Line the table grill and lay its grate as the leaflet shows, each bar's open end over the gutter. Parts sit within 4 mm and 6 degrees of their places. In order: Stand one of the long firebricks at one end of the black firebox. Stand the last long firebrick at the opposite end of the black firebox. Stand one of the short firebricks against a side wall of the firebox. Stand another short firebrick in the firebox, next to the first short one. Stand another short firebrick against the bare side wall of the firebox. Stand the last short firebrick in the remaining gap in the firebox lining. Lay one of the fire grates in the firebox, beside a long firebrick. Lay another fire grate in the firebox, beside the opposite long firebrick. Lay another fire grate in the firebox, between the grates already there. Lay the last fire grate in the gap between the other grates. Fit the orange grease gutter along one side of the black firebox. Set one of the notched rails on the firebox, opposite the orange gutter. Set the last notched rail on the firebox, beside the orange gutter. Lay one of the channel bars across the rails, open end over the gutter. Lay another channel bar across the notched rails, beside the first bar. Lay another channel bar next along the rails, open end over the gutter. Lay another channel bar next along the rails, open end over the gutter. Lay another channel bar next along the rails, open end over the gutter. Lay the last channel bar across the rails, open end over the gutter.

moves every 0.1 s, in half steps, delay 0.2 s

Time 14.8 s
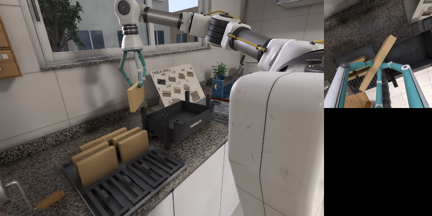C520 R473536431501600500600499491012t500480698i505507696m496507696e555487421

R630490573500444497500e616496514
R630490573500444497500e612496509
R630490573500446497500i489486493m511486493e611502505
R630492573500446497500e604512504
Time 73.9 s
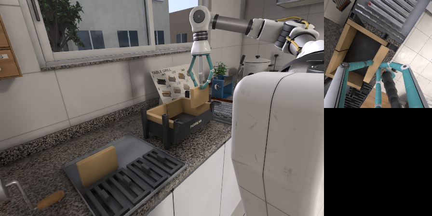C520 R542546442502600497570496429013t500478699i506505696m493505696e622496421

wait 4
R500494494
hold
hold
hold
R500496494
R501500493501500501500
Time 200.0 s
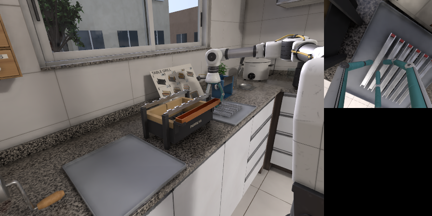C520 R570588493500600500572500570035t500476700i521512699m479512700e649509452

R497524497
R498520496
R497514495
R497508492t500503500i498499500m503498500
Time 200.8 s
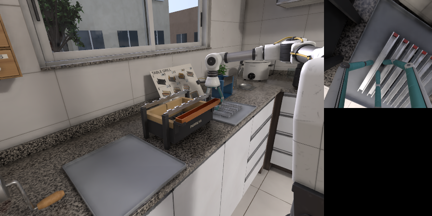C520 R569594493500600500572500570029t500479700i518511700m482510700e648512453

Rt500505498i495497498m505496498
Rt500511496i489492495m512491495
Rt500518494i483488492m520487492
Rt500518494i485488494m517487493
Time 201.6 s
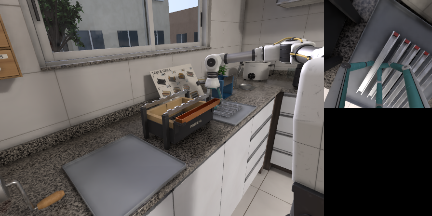C520 R569596493500600500572500570013t500481699i506508696m495508696e648512453

R498420496
R498390496e500460494
R495370493e498448493
R486356485
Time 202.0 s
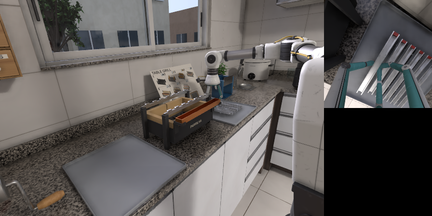C520 R569590493500600500572500570013t500481699i506508696m495508696e648510452

R476354473
R458362457
R441372443499500501500
R426392427
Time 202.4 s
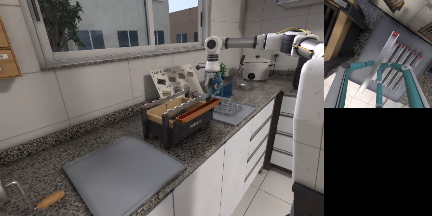C520 R568570492500600500571500570013t500481699i506508696m496508696e647502451

R414408416
R405430408499498501500
R398444401e428466500
R393460397497500503500e426470499
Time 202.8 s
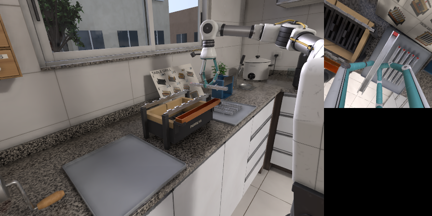C520 R558552482499600500572501570013t500481699i506508696m496508696e640495451

R392472393e422474498
R392482393e418480496
R392488393e413486495
R392494393499500501500e409484491
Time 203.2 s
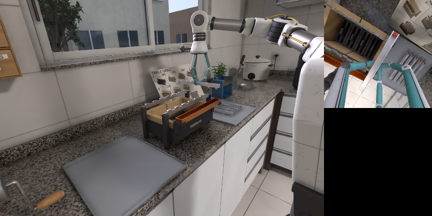C520 R542545468498600499571502570013t500481699i506508696m496508696e629489451

R392496393497500503500
R389498393
R390500392497500503500
R389506393
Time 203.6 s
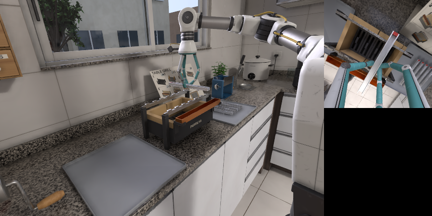C520 R525544452498600498571503570013t500481699i506508696m496508696e614486450

R393512394
R405520405499500501500
R420528421e425508476
R446528444e448508483
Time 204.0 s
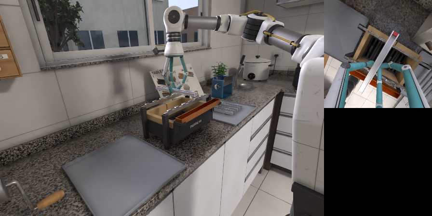C520 R506545434497600497571504570013t500481699i506508696m496508696e594485445

R468526466
R486518482
R495512493
hold
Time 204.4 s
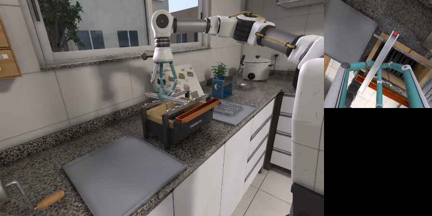C520 R498549426497600497571505570012t500481699i505508696m496508696e587486443

hold
Ri492489496m508488495
hold
hold
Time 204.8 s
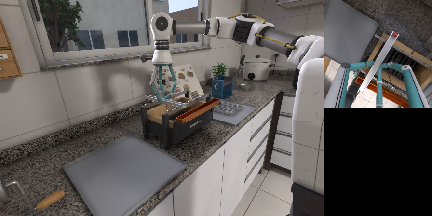C520 R497551425496600496571505570012t500481699i505508696m496508696e587487443

R501500496499500501500
R501502496
R501506496500500503500
R500510497500502503500
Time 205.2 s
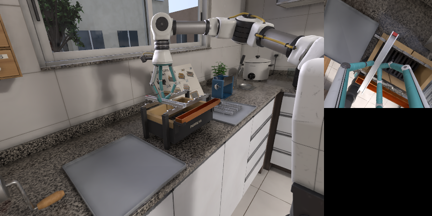C520 R497551425496600496571505570012t500481699i505508696m496508696e587487443

R500514497
R500520497
R500520497
R500520497
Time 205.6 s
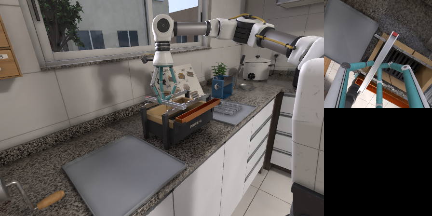C520 R497553425495600496572506570012t500481699i505508696m496508696e588488444

hold
R500508497
Ri492488495m507487495
hold
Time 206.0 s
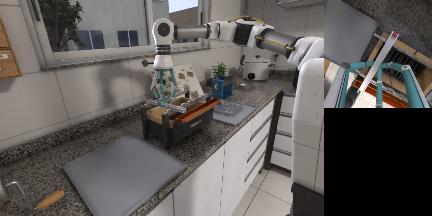C520 R497556425495600496572506569012t500481699i505508696m496508696e588489445

hold
R500498497
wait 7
Rt500512497i495492497m505491497
Rt500504499i499498499m501497499
Rt500499500i501500500m499500500
Rt500499500i502501500m498501500
Rt500498500i502501500m497501500
Rt500498500i502501500
Rt500496500i507503501m493503501
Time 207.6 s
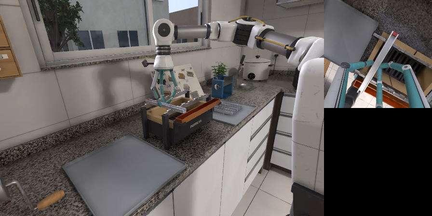C520 R497556426495600496572507569016t500478699i507509696m494509696e588489445

Ri510502502m489503502
Rt500499500i510502502m489502502
Rt500501500i507501502m492501502
R500496497m496500501
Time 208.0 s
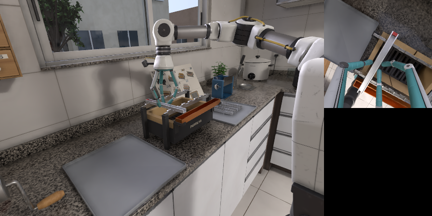C520 R497556426495600496572507569030t500474699i515512698m485512698e588489445

R500486497i502500501
R503472500
R512448508
R528434522
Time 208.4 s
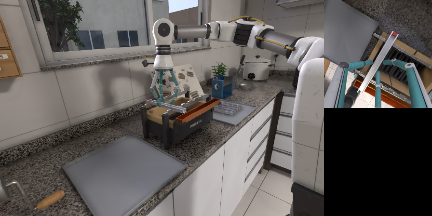C520 R497556426495600496572507569035t500475699i520512699m480512699e588489445

R554436548
R579452570501500499500
R599476588
R608496598503498497500
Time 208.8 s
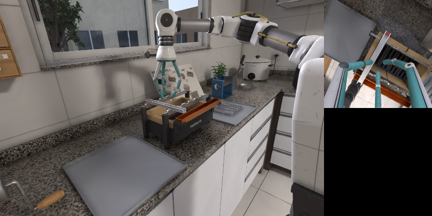C520 R502547430495600496572507569035t500475699i521512699m480512699e592486445

R611514601e607518528
R611526601
R609534600503500497500
R611538598
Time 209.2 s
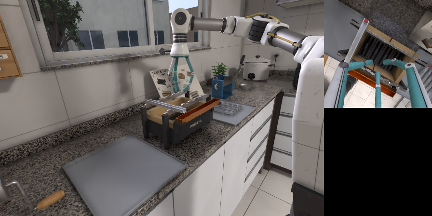C520 R518546445495600497571505570035t500475699i521512699m480512699e607487449

R609542600501500496500
R609542600501500496500
R609544600e585532503
R608546598503500497500e584530499
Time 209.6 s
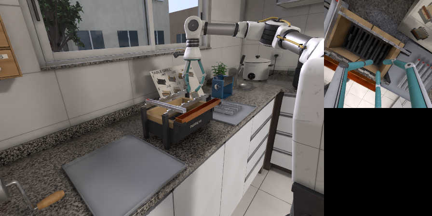C520 R537553463497600498571504570035t500475699i521512699m480512699e627494453

R606550597504500496500e581532497
R606554594e573534496
R603562594e565538496
R602570590503498497500e561538495
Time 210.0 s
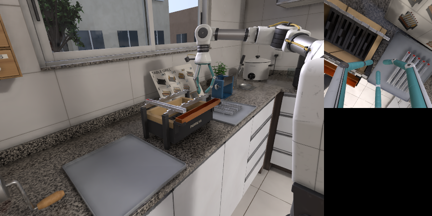C520 R554561479498600499572502570035t500475699i521512699m480512699e639498452

R596580588
R588590578
R572596564503500497500
R552594546
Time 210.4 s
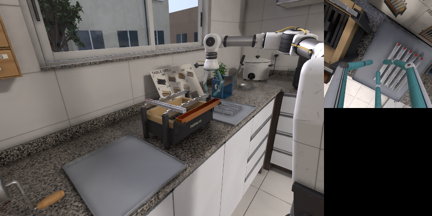C520 R569573493499600499571501570035t500475699i521512699m480512699e648504452

R531576528
R516554512
R506530502
hold
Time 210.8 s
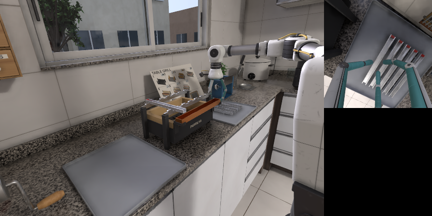C520 R575585499500600500571500570035t500475699i521512699m480512699e651509451

hold
R498500496
hold
hold
